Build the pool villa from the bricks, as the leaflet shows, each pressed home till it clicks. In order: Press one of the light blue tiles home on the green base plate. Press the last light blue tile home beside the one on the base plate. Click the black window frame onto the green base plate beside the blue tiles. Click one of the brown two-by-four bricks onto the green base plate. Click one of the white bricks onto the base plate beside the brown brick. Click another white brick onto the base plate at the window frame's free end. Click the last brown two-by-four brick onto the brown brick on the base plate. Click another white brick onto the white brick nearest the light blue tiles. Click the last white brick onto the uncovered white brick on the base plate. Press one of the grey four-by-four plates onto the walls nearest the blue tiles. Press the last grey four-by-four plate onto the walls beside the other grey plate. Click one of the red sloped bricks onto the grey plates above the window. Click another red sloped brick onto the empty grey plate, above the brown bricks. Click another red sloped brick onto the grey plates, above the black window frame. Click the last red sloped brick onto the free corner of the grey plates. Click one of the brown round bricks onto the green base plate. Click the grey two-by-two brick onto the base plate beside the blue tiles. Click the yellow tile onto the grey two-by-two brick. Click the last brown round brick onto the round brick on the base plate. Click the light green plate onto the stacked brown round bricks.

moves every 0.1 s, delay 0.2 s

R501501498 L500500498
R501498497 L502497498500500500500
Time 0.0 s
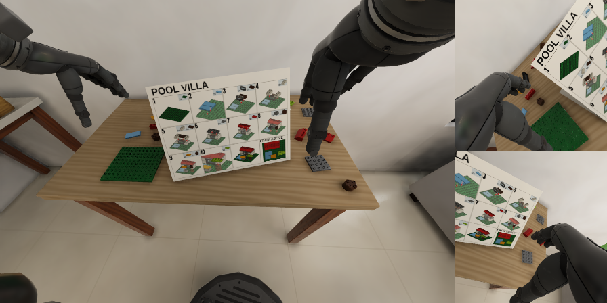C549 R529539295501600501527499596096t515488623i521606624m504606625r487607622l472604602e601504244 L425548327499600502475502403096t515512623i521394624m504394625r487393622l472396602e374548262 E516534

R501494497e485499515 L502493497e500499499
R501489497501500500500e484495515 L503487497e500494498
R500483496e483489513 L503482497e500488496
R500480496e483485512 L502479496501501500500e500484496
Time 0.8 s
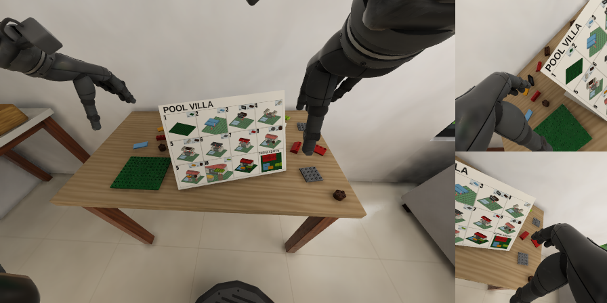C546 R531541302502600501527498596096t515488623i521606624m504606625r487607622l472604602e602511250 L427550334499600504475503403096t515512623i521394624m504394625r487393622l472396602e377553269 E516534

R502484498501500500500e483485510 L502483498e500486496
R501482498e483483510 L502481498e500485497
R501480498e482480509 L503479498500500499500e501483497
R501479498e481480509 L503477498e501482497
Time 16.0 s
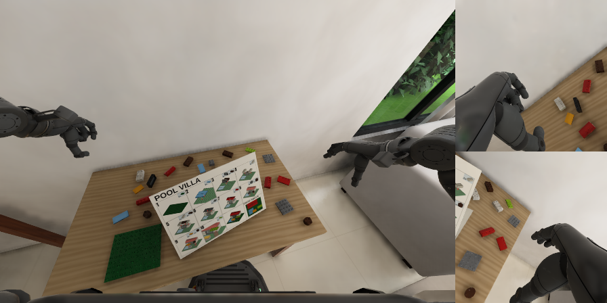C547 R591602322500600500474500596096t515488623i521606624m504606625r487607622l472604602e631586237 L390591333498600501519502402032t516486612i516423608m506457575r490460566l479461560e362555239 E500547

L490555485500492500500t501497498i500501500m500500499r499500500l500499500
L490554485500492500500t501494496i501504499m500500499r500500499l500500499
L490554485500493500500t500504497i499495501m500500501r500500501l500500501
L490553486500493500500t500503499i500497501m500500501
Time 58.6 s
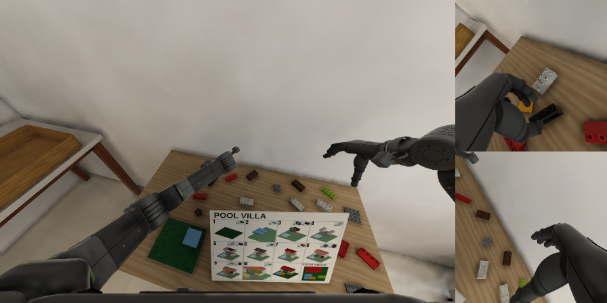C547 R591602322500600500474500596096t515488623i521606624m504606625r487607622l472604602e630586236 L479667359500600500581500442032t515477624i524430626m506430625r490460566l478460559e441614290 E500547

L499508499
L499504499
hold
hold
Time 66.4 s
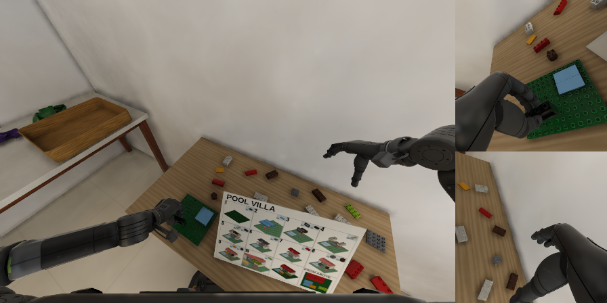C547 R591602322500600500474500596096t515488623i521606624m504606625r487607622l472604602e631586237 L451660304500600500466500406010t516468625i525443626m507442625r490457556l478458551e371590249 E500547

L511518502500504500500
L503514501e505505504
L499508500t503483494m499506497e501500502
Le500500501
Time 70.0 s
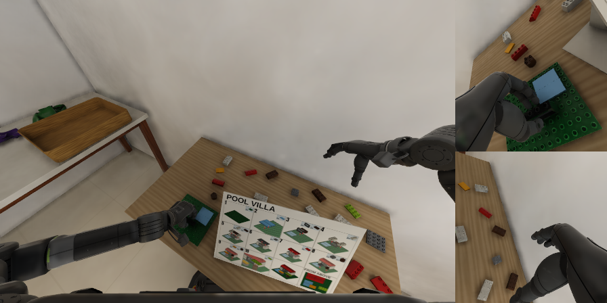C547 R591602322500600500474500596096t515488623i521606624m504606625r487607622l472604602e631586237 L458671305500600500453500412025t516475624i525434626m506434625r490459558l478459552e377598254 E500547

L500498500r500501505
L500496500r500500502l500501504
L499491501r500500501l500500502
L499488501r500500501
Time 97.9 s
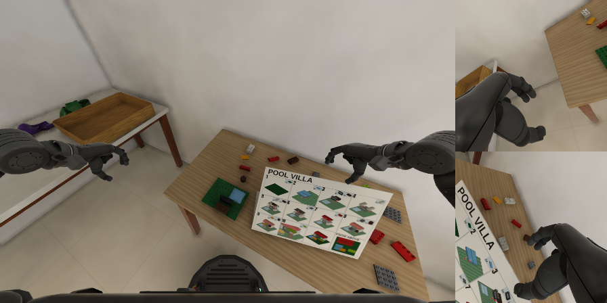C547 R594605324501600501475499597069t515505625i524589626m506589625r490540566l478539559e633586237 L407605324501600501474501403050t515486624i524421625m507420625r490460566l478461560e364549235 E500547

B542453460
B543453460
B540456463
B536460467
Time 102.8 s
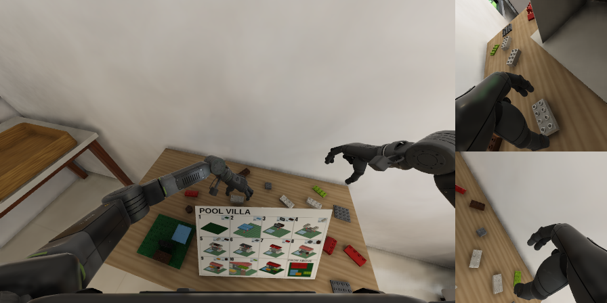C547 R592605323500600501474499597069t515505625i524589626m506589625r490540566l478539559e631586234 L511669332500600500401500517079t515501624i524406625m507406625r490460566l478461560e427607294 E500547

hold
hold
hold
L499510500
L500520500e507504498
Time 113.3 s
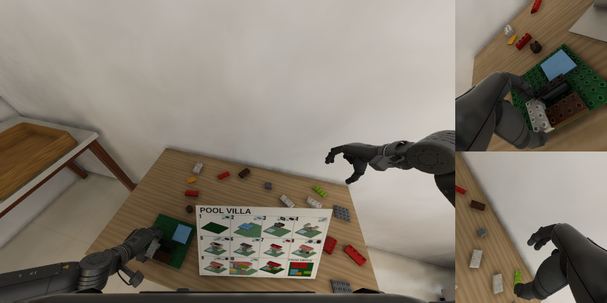C547 R593605323500600501475499597069t515505625i524589626m506589625r490540566l478539559e631586235 L426672281500600500471500404066t514495624i524414625m506415625r490457556l478459551e364573235 E500547

L492492479491500503500r500503504l501501503
L493494480491500503500t500499500r500503504l500500502
L496501487r500501504l500500502
L499508495r500499503
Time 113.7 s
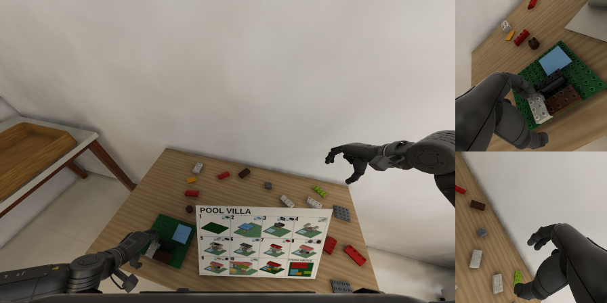C547 R593605323500600501475499597069t515505625i524589626m506589625r490540566l478539559e631586235 L424669275497600492471492405069t515496624i524412625m506412625r490458561l479461555e363567235 E500547

L500511500499500500500r500500502l501500502
L499510501r500500502l501500502
L499509501499500500500
L499512499i500498500
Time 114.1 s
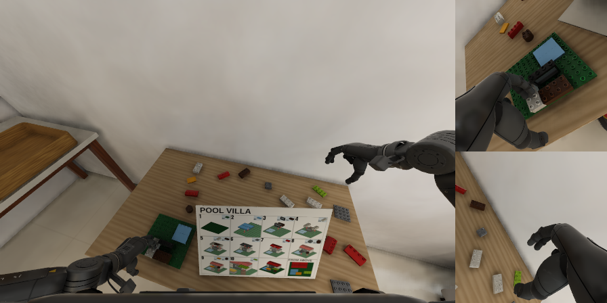C547 R593605323500600501475499597069t515505624i524589626m506589625r490540566l478539559e631586235 L423671271496599487471487405068t515495624i524412625m506412625r490459565l478461557e363567235 E500547

L498514499497499501500i500497500m500497501l500500501
L498514498
L497515497496500501500i501494500m501494502
L496515497i501492500m501493502
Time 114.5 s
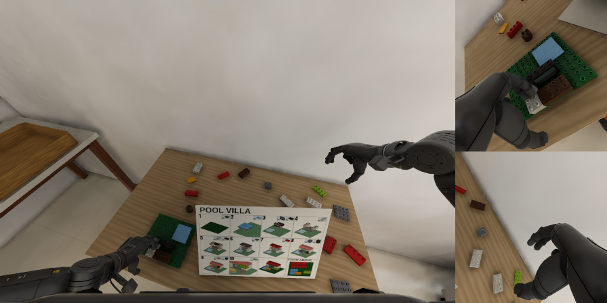C547 R593605323500600501475499597069t515505625i524589626m506589625r490540566l478539559e631586235 L423672272496599489471488405064t515495624i523416625m506415624r490460566l479461559e362569235 E500547

Li501491501m502492503
L496514497i501489501m502490503
L497508497i501488500m502489503
L497501498496499501500i501487500m502488503
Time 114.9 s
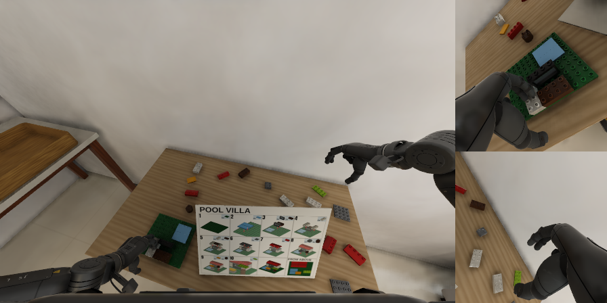C547 R592605323500600501475499597069t515505625i524589626m506589625r490540566l478539559e631586236 L423672273497599490471489405063t515495624i523417625m505417623r490460566l479461559e362569235 E500547

L497492499500500500500i501488499m502489502
L497482499505500499500i501492499
L499474498508500498500i500501500m500501500
L500474498508500497500i499506500m499506499
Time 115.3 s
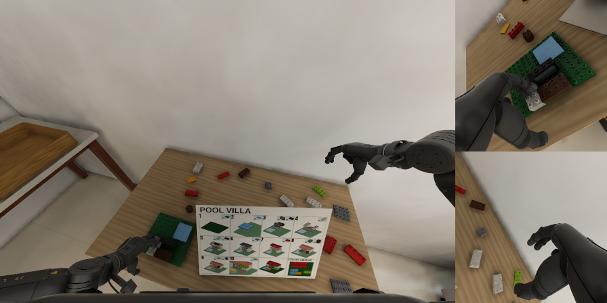C547 R593605323500600501475499597069t515505625i524589626m506589625r490540566l478539559e631586235 L423671272497599490472490405074t515495624i524406625m507406627r490460566l479461559e363567235 E500547

L501483500i499507501m499507499
hold
L500499502500500500500i500502500
L499500501
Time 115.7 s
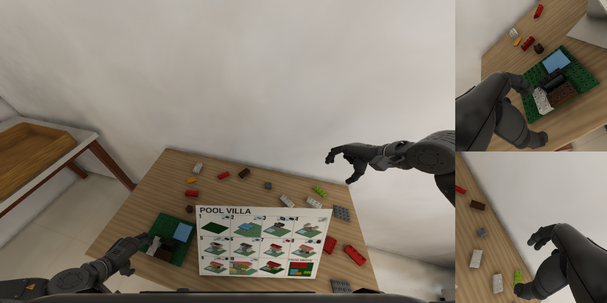C547 R593605323500600501475499597069t515505625i524589626m506589625r490540566l478539559e631586235 L423662271500600500471500404070t515495624i524409625m507410626r490460566l479461559e362558235 E500547

hold
hold
hold
hold
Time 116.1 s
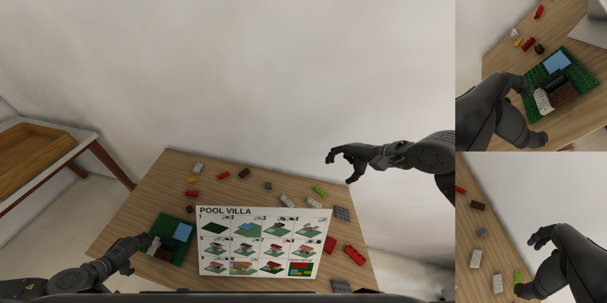C547 R593605323500600501475499597069t515505625i524589626m506589625r490540566l478539559e631586235 L423661271500600501471501404068t515495624i524412625m507411626r490460566l479461559e362557235 E500547

L501500501
L501501502
hold
hold
hold
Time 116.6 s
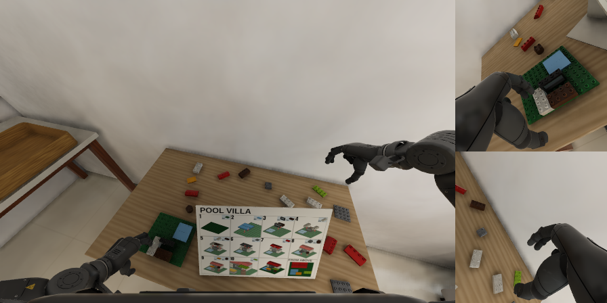C547 R593605323500600501475499597069t515505625i524589626m506589625r490540566l478539559e631586235 L423662272500600500471500404068t515495624i524411625m507411626r490460566l479461559e362558235 E500547

L501491506t500505500i500495500m500495500
L504484514t500506500i500494500m500494500
L509488530t500505500
L513497544
L515501553
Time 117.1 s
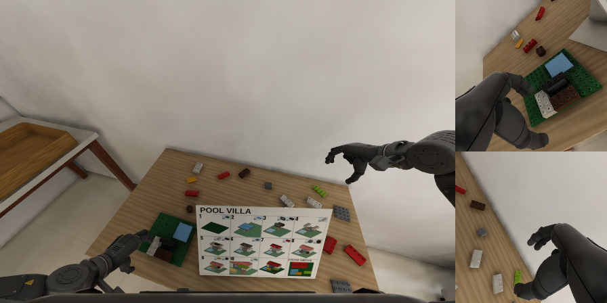C547 R593605323500600501475499597069t515505625i524589626m506589625r490540566l478539559e631586235 L424659274500600501471500404076t515499624i524408625m507408626r490460566l479461559e362556236 E500547

L515502554
L516503553e510543517
L516503553
L516503554
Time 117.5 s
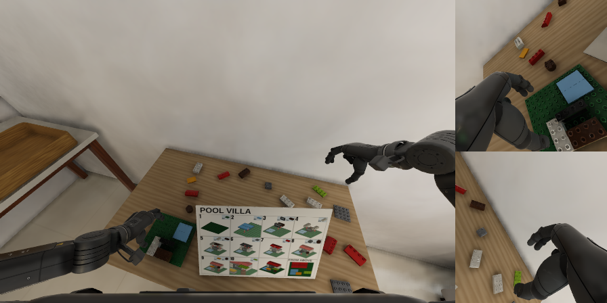C547 R593605323500600501475499597069t515505625i524589626m506589625r490540566l478539559e631586235 L430658294500600500471500404080t515501624i524406625m507406626r490460566l479461559e363570237 E500547

L516504554500499500500
L516504553
L516503553
L515503553
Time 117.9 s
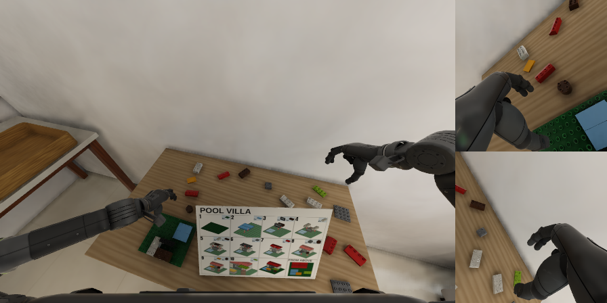C547 R593605323500600501475499597069t515505625i524589626m506589625r490540566l478539559e631586234 L437660316500600500472500404080t515501624i524406625m507406626r490460566l479461559e369587248 E500547

L515503553e525517537
L515503552
L515503553
L515504552
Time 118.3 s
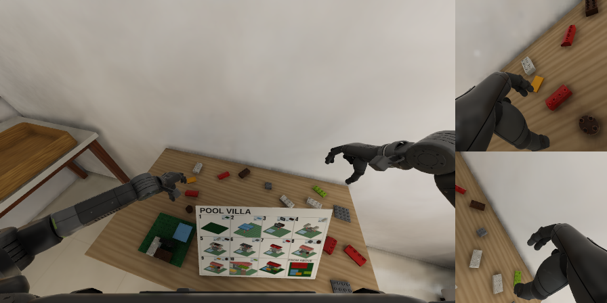C547 R593605323500600501475499597069t515505625i524589626m506589625r490540566l478539559e631586234 L443662338500600500472500404080t515501624i524406625m507406626r490460566l479461559e380597262 E500547

L515503552
L515503551
L514504550
L512505543501499500500
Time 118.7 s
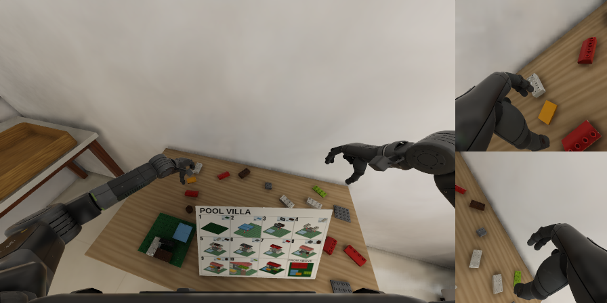C547 R593605323500600501475499597069t515505625i524589626m506589625r490540566l478539559e631586234 L450663360500600500472500404080t515501624i524406625m507406626r490460566l479461559e393601278 E500547

L509507534
L505509521
L501509510
L499506503
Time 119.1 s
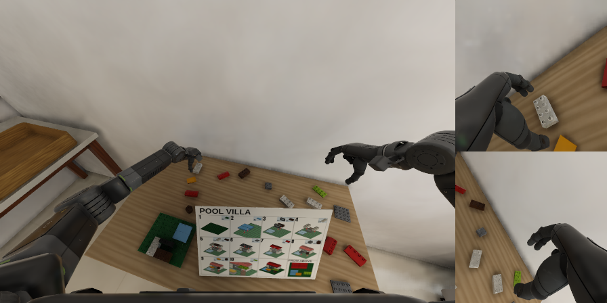C548 R593605322500600500475500597069t515505625i524589626m506589625r490540566l478539559e631586234 L456666379500600500473500404080t515501624i524406625m507406626r490460566l479461559e408602290 E500547

L499502500
hold
hold
hold
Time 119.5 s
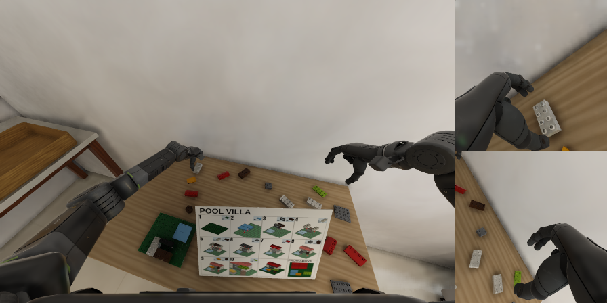C548 R593605322500600500475500597069t515505625i524589626m506589625r490540566l478539559e631586234 L456669382500600500473500404080t515501624i524406625m507406626r490460566l479461559e411602292 E500547

hold
L498499499
L498499498
hold
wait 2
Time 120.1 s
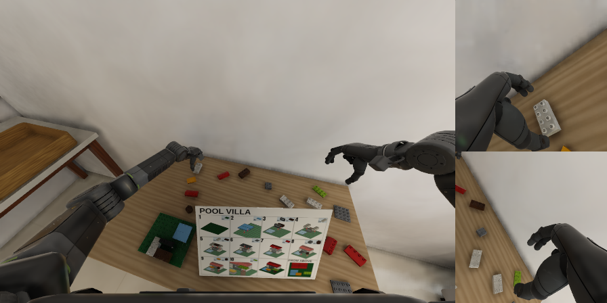C548 R593605323500600500475500597069t515505624i524589626m506589625r490540566l478539559e631586234 L456669381500600500473500404080t515501624i524406625m507406625r490460566l479461559e411602291 E500547

L498510499
L498519499e507503501
L499522499
L500516501
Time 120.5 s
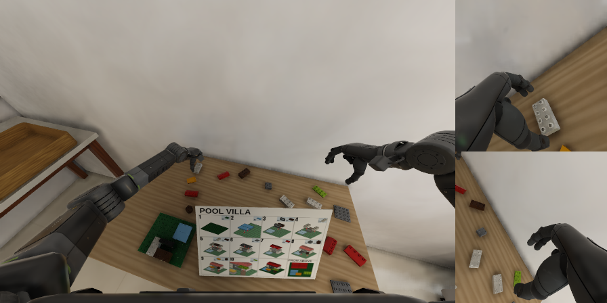C547 R593605323500600500475499597069t515505624i524589626m506589625r490540566l478539559e631586234 L456672381500600500473500404080t515501624i524406625m507406625r490460566l479461559e411603291 E500547

L500513499
L499507499
L499503499
hold
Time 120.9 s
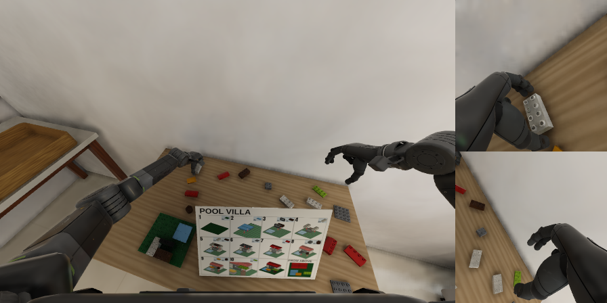C548 R593606323500600500475500597069t515505624i524589626m506589625r490540566l478539559e631586234 L456679381500600500473500404080t515501624i524406625m507406625r490460566l479461559e415605292 E500547

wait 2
Lt500494500i500506500m500505500
hold
Lt500494500i500506500m500505500
Lt500495500i500506500m500505500
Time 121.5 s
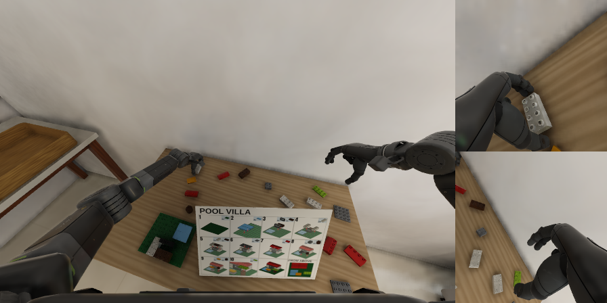C548 R593606323500600500475499597069t515505625i524589626m506589625r490540566l478539559e631586234 L456679381500600500473500404078t515500624i524407625m507406626r490460566l479461559e416605292 E500547

Lt500495500i500506500m500505500
Lt500495500i500506500m500505500
Lt500495500i500505500m500505500
Lt500501500i500500501m500505500
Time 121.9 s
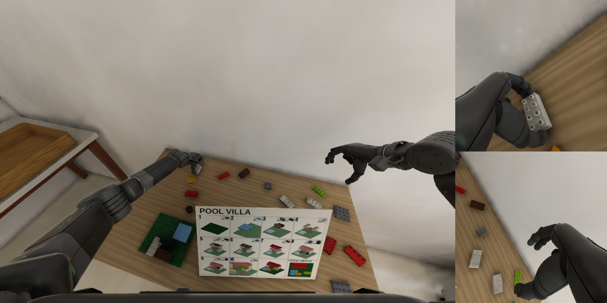C548 R593606323500600500475499597069t515505624i524589626m506589625r490540566l478539559e631586234 L456679381500600500473500404063t515493624i524415625m507414626r490460566l479461559e416605292 E500547

Lt500496500i500502500m500501499
Lt501488500i500505500m500504499r500500498l500499498
Lt501479498i499509499m500507498r500500497l501500497
Lt501477498i499510499m499509499l501499497
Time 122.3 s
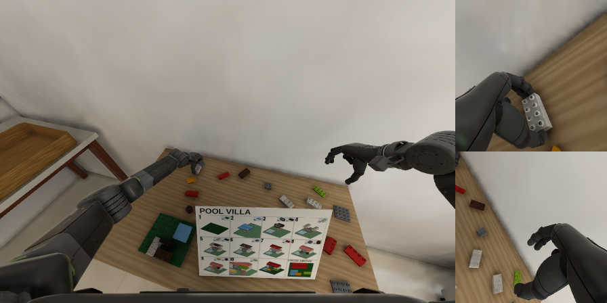C548 R593606323500600500475499597069t515505624i524589626m506589625r490540566l478539559e631586234 L456679381500600500473500404061t515493624i524417626m507417625r490460566l479461559e416605292 E500547

Li499511499m499511499r500500497l501499497
Li499512499r500500497
Lm500511498l500500498
Lr500500497l500500498
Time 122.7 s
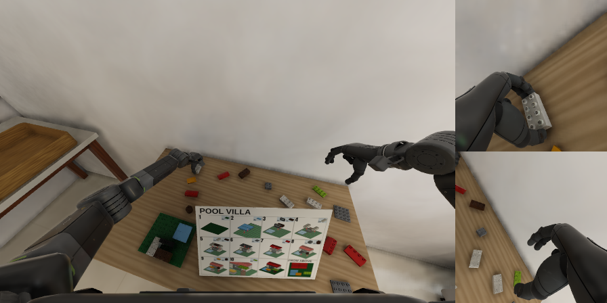C548 R593606323500600500475499597069t515505624i524589626m506589625r490540566l478539559e631586234 L456679381500600500473500404058t515490624i524417625m506417625r490460562l479460556e415605292 E500547

hold
L499494500r500499497l500499498
L499485500
L499477500
L499474499r500499498l500499499
